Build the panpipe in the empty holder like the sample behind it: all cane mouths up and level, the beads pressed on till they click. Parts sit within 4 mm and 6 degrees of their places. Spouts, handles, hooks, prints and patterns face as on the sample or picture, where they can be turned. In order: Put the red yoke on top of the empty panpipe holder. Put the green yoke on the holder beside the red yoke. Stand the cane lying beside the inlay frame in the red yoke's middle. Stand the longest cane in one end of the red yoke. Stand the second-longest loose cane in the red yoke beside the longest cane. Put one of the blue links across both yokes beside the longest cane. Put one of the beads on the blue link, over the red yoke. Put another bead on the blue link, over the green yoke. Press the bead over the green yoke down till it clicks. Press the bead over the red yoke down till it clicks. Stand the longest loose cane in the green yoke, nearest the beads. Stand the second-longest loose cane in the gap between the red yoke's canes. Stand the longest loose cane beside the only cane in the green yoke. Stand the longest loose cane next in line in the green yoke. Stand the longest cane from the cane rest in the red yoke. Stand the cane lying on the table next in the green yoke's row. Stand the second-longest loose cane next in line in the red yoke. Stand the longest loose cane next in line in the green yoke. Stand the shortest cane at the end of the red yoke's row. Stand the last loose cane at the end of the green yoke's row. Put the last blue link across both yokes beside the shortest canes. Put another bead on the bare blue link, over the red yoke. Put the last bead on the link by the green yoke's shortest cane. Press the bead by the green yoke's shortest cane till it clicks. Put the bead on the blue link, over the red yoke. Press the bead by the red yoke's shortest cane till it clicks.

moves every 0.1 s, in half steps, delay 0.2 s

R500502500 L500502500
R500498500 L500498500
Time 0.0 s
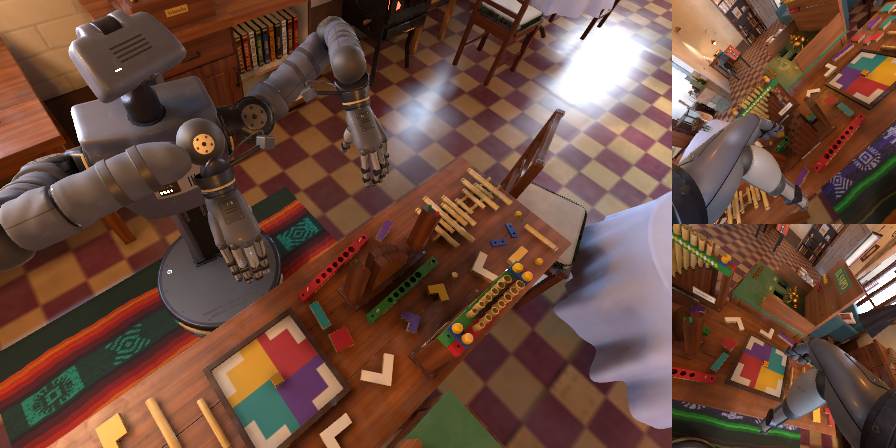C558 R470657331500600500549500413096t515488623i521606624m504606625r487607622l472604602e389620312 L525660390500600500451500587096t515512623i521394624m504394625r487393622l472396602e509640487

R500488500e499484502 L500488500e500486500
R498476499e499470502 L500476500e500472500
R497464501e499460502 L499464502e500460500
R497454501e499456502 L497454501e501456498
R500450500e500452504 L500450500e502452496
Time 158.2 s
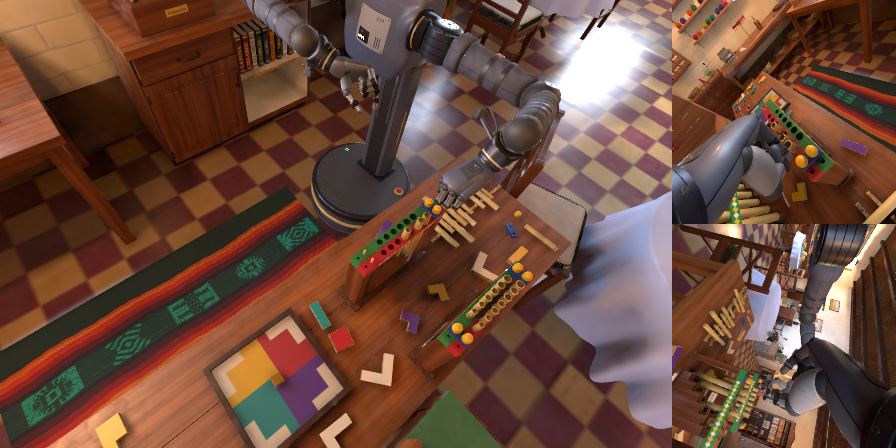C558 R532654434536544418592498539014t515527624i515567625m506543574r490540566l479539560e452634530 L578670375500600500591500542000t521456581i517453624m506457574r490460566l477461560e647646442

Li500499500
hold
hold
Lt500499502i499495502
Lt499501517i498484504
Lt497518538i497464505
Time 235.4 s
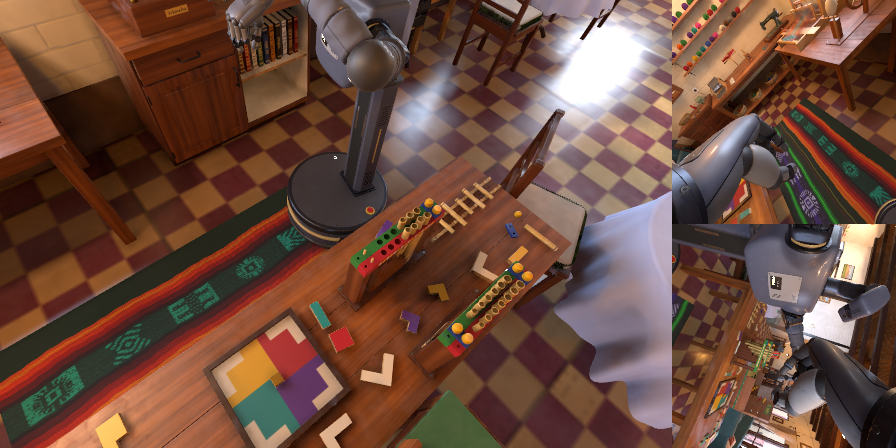C558 R426632510511545411599499512014t515527624i515567625m506543574r490540566l479539560e420638619 L454633456499600501589501546010t515471624i516435626m506457574r490460566l479461560e520608407

B557501523
B547501522
B536501519
L503500504 B525501514
B512501505
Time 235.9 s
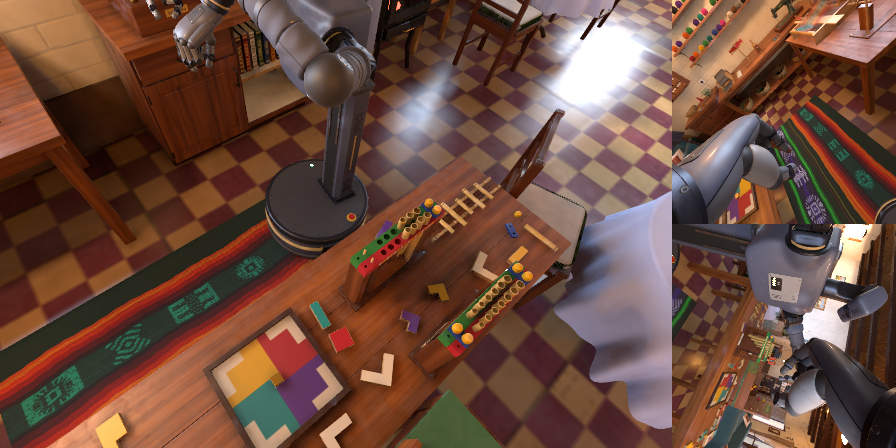C558 R399634488519544413598498520014t515527624i515567625m506543574r490540566l479539560e386638594 L431634436500600500584500554010t515471624i516435626m506457574r490460566l479461560e503608392

B502501503
B498501510
B498500522
B498500534
B497500545
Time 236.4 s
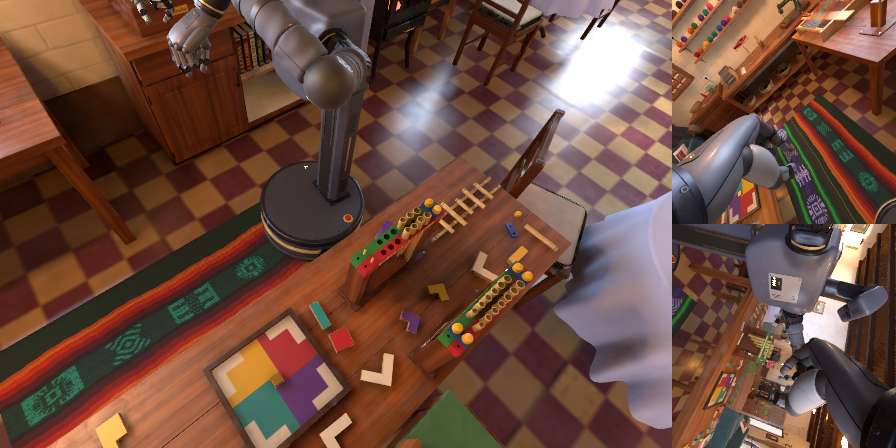C558 R396634483523544413597498524014t515527624i515567625m506543574r490540566l479539560e377638585 L431633433500600500582500557010t515471624i516435626m506457574r490460566l479461560e502608388

L495504496 B496500553
R501500498 B496500561
R504500497 L504500500 B496500567
B496500573
L498504495 B496500577
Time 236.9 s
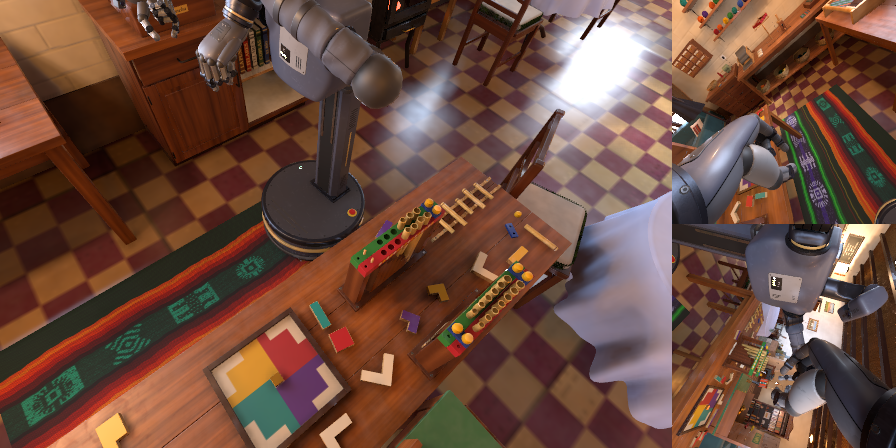C558 R406634464538544419591498542014t515527624i515567625m506543574r490540566l479539560e369638564 L449633422500600500570500571010t515471624i516435626m506457574r490460566l479461560e525608392

B495500580
B495500580
B495500581
B496500581
B496500578
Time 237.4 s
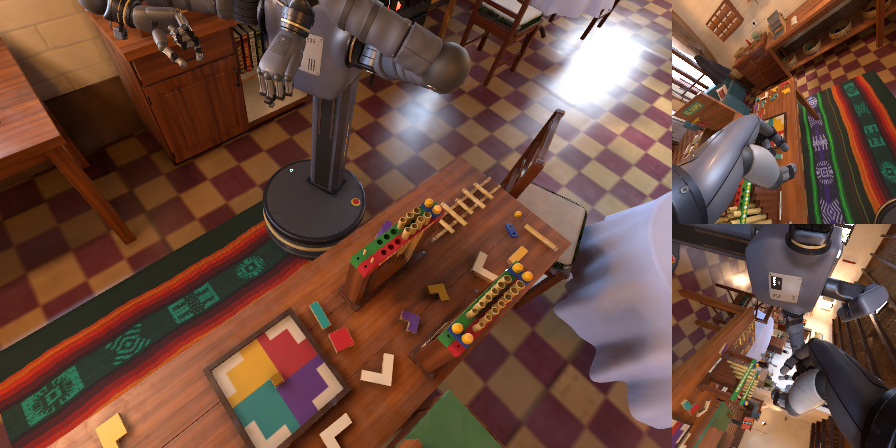C558 R427634441560544433575498566014t515527624i515567625m506543574r490540566l479539560e362638527 L480634413500600500547500588010t515471624i516435626m506457574r490460566l479461560e561608406

B495500573
B495500567
B496500561
B497500553
L495502496 B497500543
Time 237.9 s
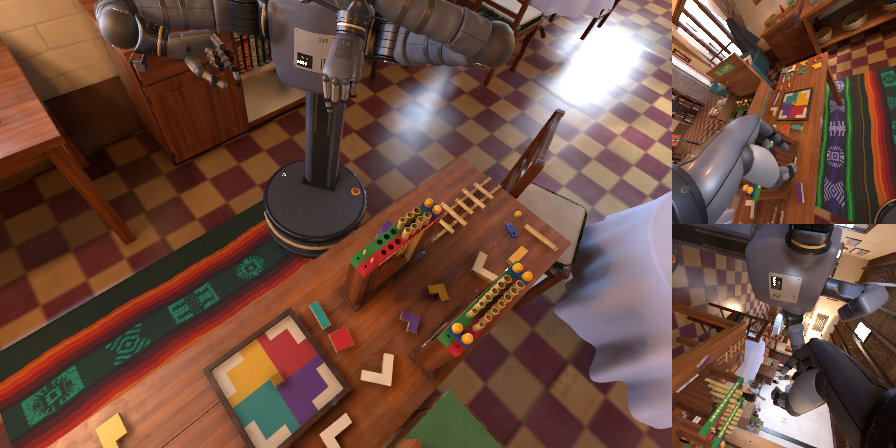C558 R452634426576544452554498584014t515527624i515567625m506543574r490540566l479539560e367638490 L511634413500600500521500598010t515471624i516435626m506457574r490460566l479461560e591608429

B498500533
R495502497 B498500523
B499500512
L497502496
hold
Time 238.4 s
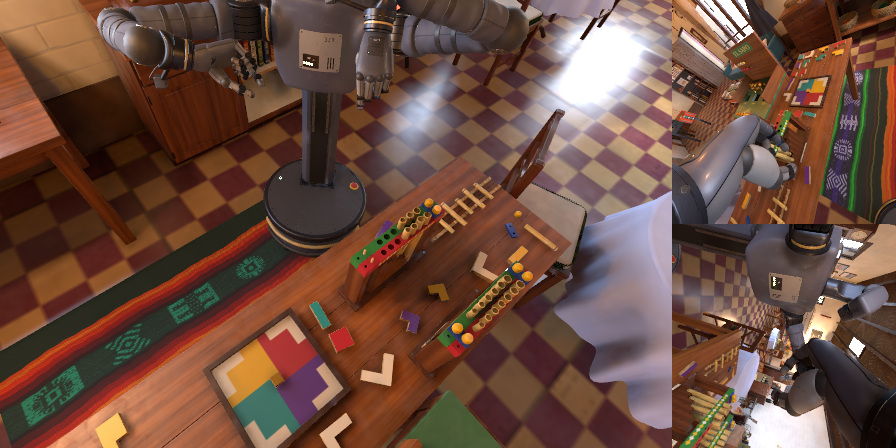C558 R465634421581544462543498590014t515527624i515567625m506543574r490540566l479539560e373638472 L525633416500600500508500600010t515471624i516435626m506457574r490460566l479461560e604608444

hold
hold
hold
R501504498 L501504498
R499512497e493506515 L500512496e503502508
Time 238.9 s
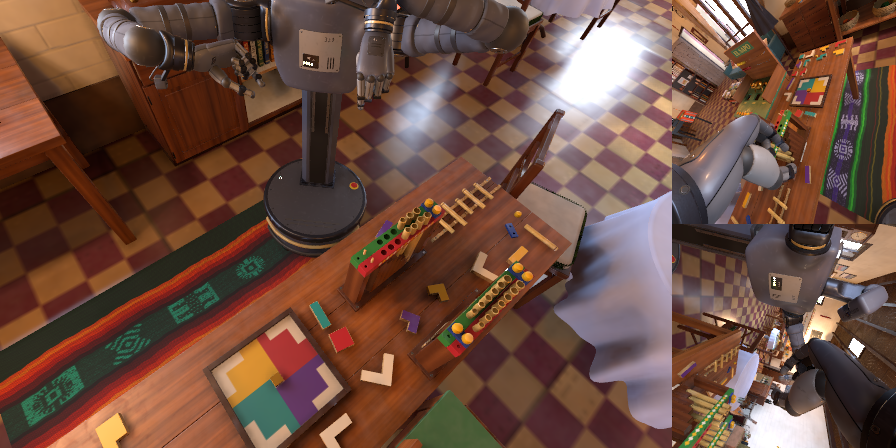C558 R464634421581544462543498590014t515527624i515567625m506543574r490540566l479539560e373638471 L525633416500600500508500600010t515471624i516435626m506457574r490460566l479461560e605608445

R498528495e493522515 L500528496e503516508
R498542495e493536515 L500544496e503530508
R500554496e492542516 L500554496e506538507
R502552496e492542516 L499552497e504538506
R499546497e493540515 L499546497e503534508
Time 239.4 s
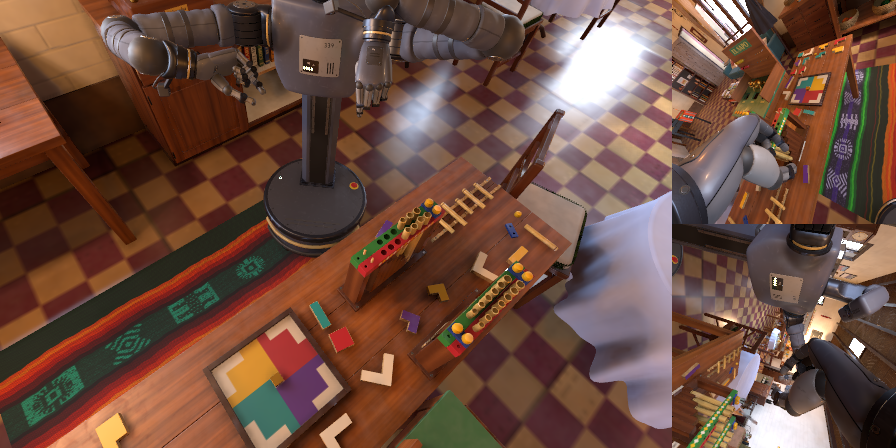C558 R464640421581544462543498590014t515527624i515567625m506543574r490540566l479539560e373643471 L525640416500600500508500600010t515471624i516435626m506457574r490460566l479461560e605612445

R499544497e493540515 L499544497e503532508
R499540497e494536513 L499540497e502530510
R500536496e494536513 L499536497e502530510
R500528496e495532511 L501528498e500526509
Le500510509
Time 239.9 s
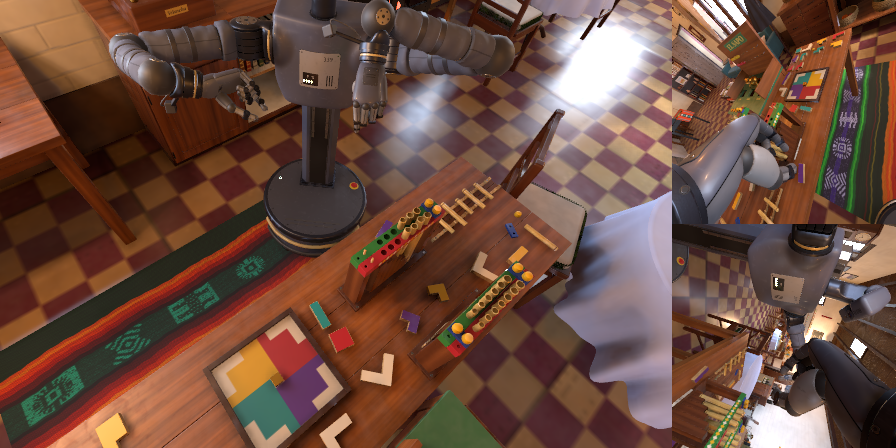C558 R464652421581544462543498590014t515527624i515567625m506543574r490540566l479539560e373654472 L525652416500600500508500600010t515471624i516435626m506457574r490460566l479461560e605624444

hold
L499502497
hold
hold
R499504497 L511512496502502501500
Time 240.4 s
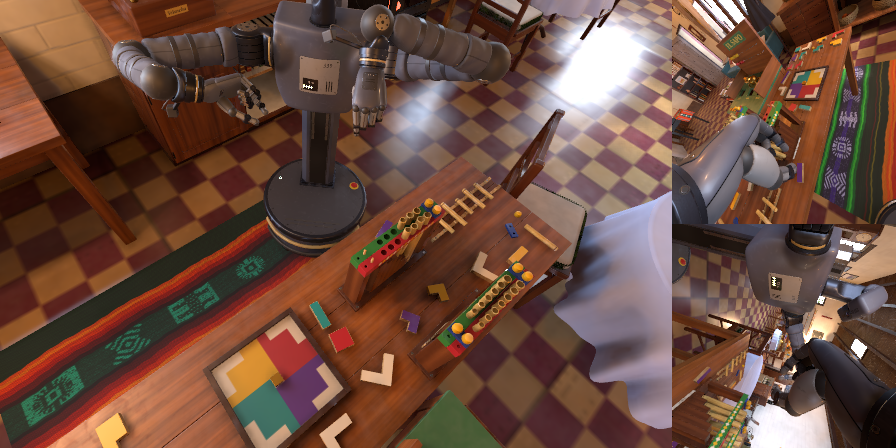C558 R464654421581544462543498590014t515527624i515567625m506543574r490540566l479539560e373659471 L525654416500600500508500600010t515471624i516435626m506457574r490460566l479461560e605628445

L525522494501506503500t500504500i500497500
L548538491502510505500i500496500
L569552490505514509500
L585564489507518510500
L590568487507520510500
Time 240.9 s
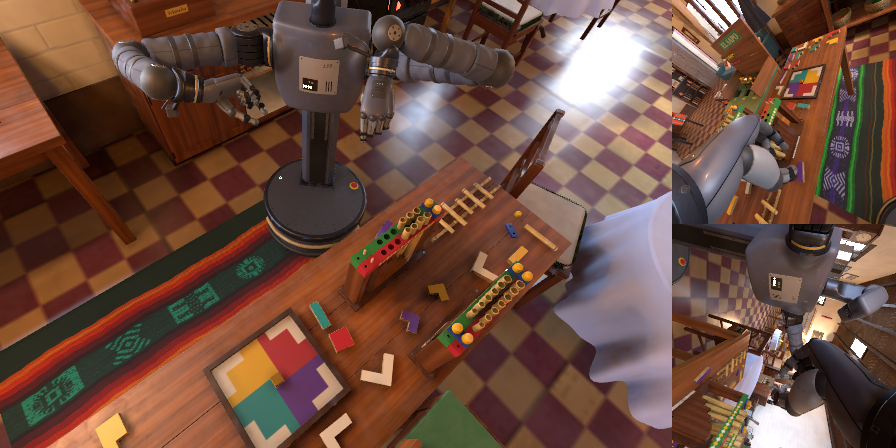C558 R464654421581544462543498590014t515527624i515567625m506543574r490540566l479539560e373659471 L532659415498600501513499599015t515474624i516432626m506457574r490460566l479461560e611634447

L592570488506522511500
L591570489506522511500
L592570488504520511500
L592570488505520509500
L592570488507522510500
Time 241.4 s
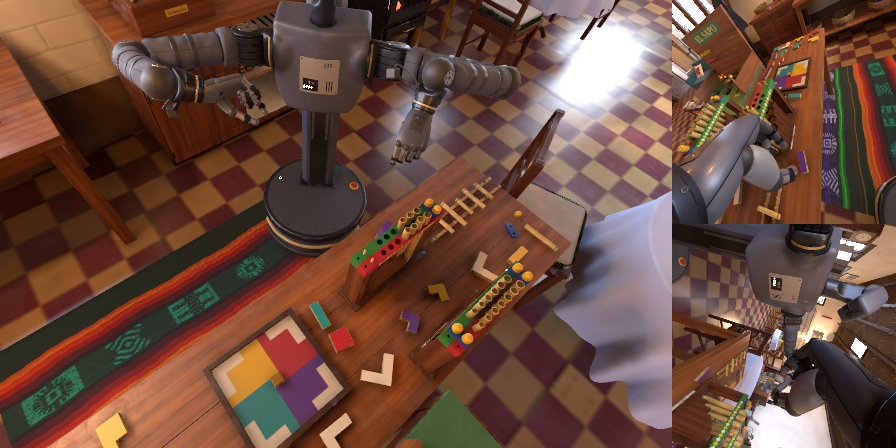C558 R464654421581544462543498590014t515527624i515567625m506543574r490540566l479539560e373659471 L556677413488599508532496595016t515475624i516431626m506457574r490460566l479461560e632655466

L590570487507522510500
L593572486504520511500
L593572486504520511500
L593572486505522509500
L593570486505522509500
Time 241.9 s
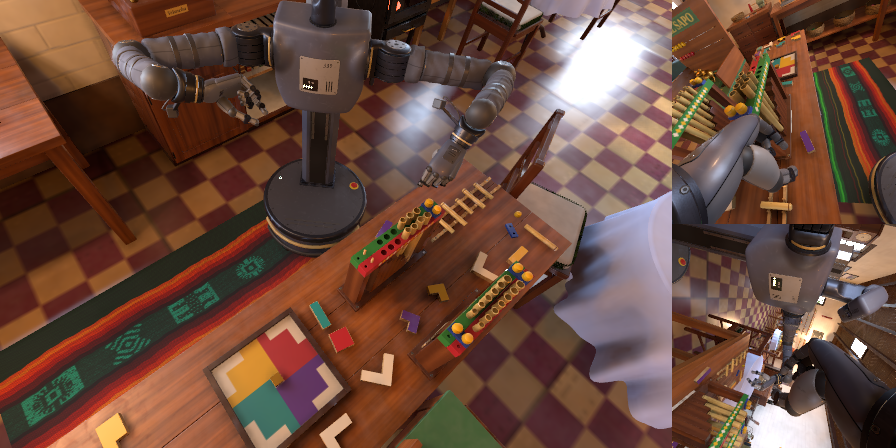C558 R464654421581544462543498590014t515527624i515567625m506543574r490540566l479539560e373659471 L580695410481597516549496587016t515475624i516431626m506457574r490460566l479461560e639665486

L592570488507522510500
L592572488507522510500
L590572487505522509500
L590572487505520509500
L586566487505518509500
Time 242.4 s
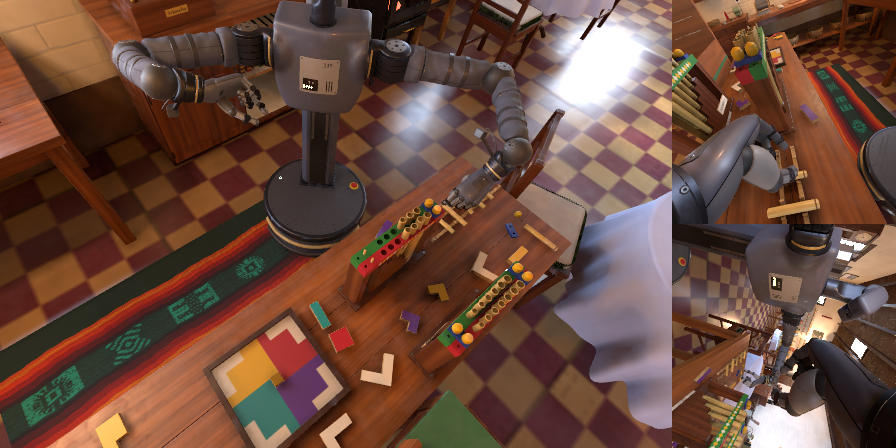C558 R464654421581544462543498590014t515527624i515567625m506543574r490540566l479539560e373659471 L604713407476594525566497575016t515475624i516431626m506457574r490460566l479461560e639667487

L577560487503518508500e492504461
Re493496515 L557544491502514505500e492500470
L536528493501508503500
L518516495
hold
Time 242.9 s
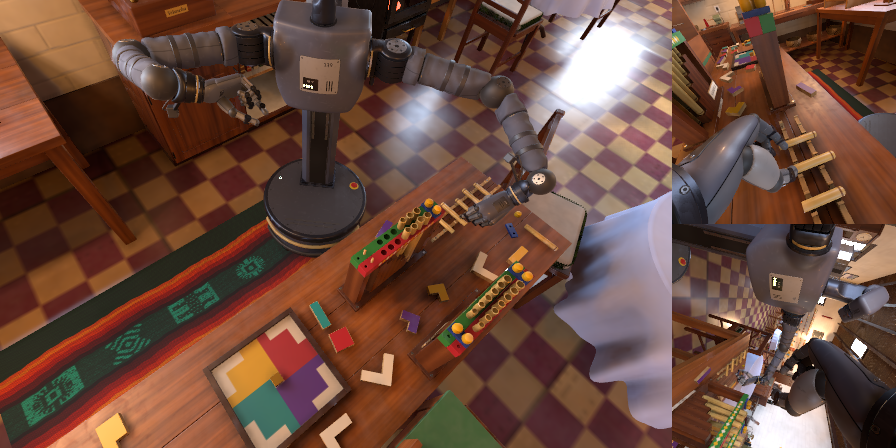C558 R465654421581544462543498590014t515527624i515567625m506543574r490540566l479539560e373658471 L623727405473591532576500564016t515475624i516431626m506457574r490460566l479461560e636669474

hold
hold
L502502496
hold
L504506495
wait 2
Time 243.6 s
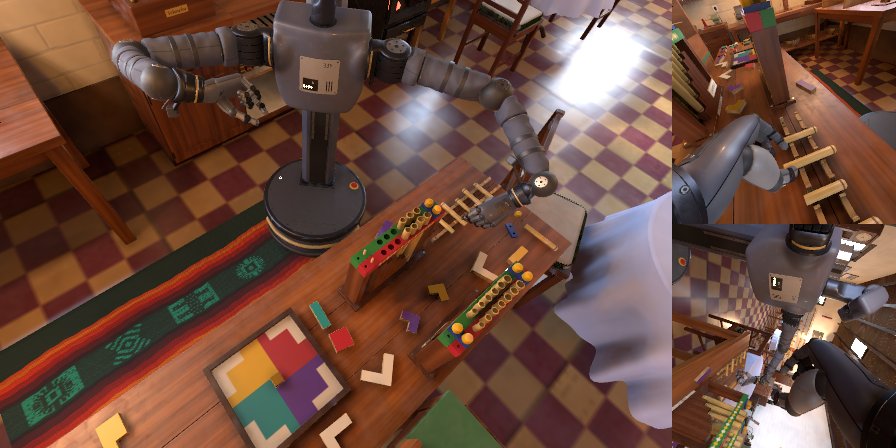C558 R464654421581544462543498590014t515527624i515567625m506543574r490540566l479539560e373659471 L624728405473591532577500564016t515475624i516431626m506457574r490460566l479461560e635669472

hold
L500510496
L501518494502500501500
L501532494
L503542495t500495500i500505500
L503544495t500494500i500506500
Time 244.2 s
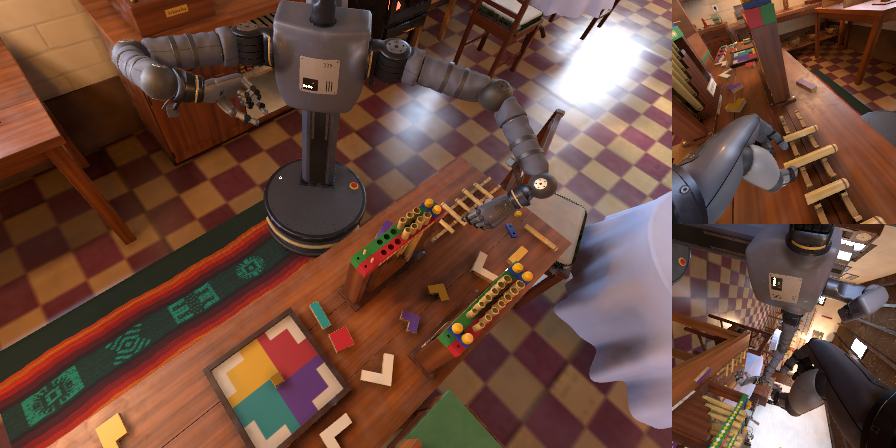C558 R464654421581544462543498590014t515527624i515567625m506543574r490540566l479539560e373659471 L624730404473591533577500564016t515475624i516431626m506457574r490460566l479461560e635670471

L500538496t500494500i500506500
L502526496t500495500i500507500
L502516496t500496500i500507500
Lt499496500i500507500
Lt500498499i501504498
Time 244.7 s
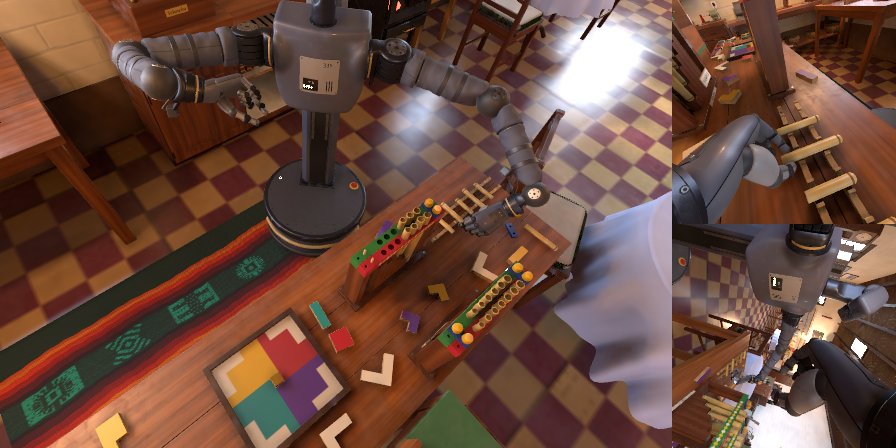C558 R464654421581544462543498590014t515527624i515567625m506543574r490540566l479539560e373659471 L624739404473590533577500564006t515468624i516438626m506457574r490460566l479461560e633673468

Lt501493498i502508497m500500499r500500498l500500499
Lt501488496i502511495m500500497r500500497l500500497
Lt501487496i501511496
Li501511496m500500497r500500497l501500497
Lm500500497r500500497
